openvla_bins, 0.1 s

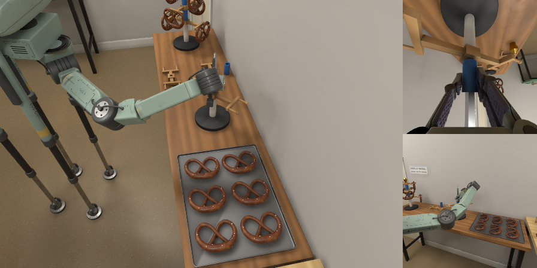R 48 -200 1081, 10 -17 98, -99 -10 8, 28. Base. Camera 871, 0 -67 -74

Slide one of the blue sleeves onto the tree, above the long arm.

128 129 129 128 128 128 52 128 128 128
